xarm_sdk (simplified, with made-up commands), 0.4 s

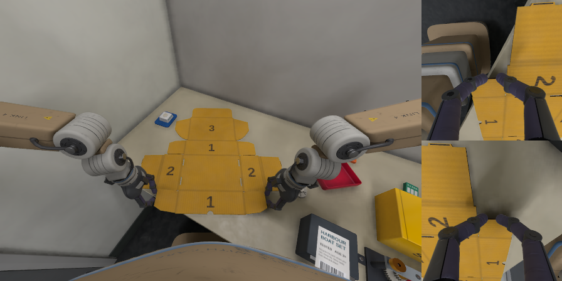R 273 -198 36, 1 16 -99, -100 2 0, 12, tips 0 -14 146, 0 14 146. L 280 201 36, 0 -16 -99, 100 -2 0, 13, tips 0 15 146, 0 -14 146. Base. Head 0 52. Camera 96 0 575, 62 0 -79, 0 -100 0
right.set_servo_cartesian([273.1, -198.3, 35.7, -179.9, 9.3, -91.3])
right.set_gripper_position(81)
right.move_thumb(0.0, -14.3, 145.9)
right.move_index(0.0, 14.2, 146.3)
left.set_servo_cartesian([279.9, 200.6, 36.4, -180.0, 9.4, 89.0])
left.set_gripper_position(84)
left.move_thumb(0.0, 15.1, 146.2)
left.move_index(0.0, -14.0, 146.4)
base.move(0.0, 0.0, 0.0)
head.move(0.1, 51.6)

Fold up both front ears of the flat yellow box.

right.set_servo_cartesian([273.8, -170.1, 73.2, -179.8, 9.7, -91.1])
right.set_gripper_position(87)
right.move_thumb(0.0, -14.7, 146.1)
right.move_index(0.0, 14.1, 147.0)
left.set_servo_cartesian([280.3, 173.1, 72.4, -179.9, 10.0, 89.0])
left.set_gripper_position(86)
left.move_thumb(0.0, 15.6, 146.5)
left.move_index(0.0, -14.3, 146.9)
base.move(-0.1, -0.1, 0.0)
